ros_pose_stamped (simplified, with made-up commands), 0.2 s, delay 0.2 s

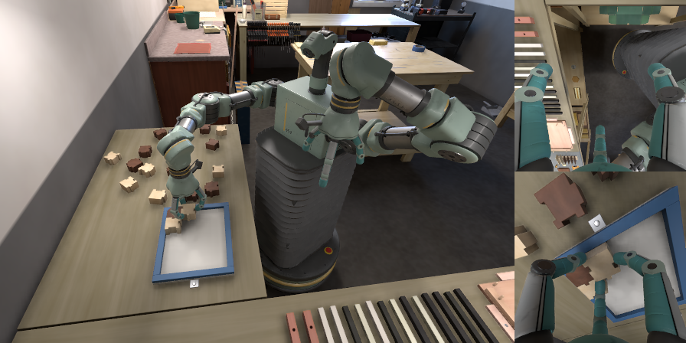R 605 23 52, 1 -1 -100, 2 100 -1, 47, tips 0 -32 147, 26 15 147, -28 16 146. L 318 312 290, 0 0 -100, 0 -100 0, 142, tips 0 82 147, 71 -41 147, -71 -41 147. Base. Camera 800 612 703, -48 -59 -64, -79 62 3
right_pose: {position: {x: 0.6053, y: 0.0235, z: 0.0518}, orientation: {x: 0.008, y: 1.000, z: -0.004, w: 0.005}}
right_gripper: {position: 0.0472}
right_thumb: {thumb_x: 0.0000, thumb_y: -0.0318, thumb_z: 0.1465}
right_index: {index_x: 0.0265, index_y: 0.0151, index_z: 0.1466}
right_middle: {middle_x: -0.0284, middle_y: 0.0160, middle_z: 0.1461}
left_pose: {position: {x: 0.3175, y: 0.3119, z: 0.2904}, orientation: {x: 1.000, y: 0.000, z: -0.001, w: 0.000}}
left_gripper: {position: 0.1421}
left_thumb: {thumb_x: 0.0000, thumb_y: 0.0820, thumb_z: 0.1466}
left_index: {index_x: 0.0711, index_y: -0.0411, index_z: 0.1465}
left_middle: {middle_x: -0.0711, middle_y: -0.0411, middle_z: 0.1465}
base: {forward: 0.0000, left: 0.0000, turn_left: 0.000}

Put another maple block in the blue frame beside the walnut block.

right_pose: {position: {x: 0.6057, y: 0.0230, z: 0.0505}, orientation: {x: 0.008, y: 1.000, z: -0.004, w: 0.004}}
right_gripper: {position: 0.0492}
right_thumb: {thumb_x: 0.0000, thumb_y: -0.0337, thumb_z: 0.1465}
right_index: {index_x: 0.0286, index_y: 0.0156, index_z: 0.1468}
right_middle: {middle_x: -0.0294, middle_y: 0.0170, middle_z: 0.1459}
left_pose: {position: {x: 0.3176, y: 0.3119, z: 0.2904}, orientation: {x: 1.000, y: 0.000, z: 0.000, w: 0.000}}
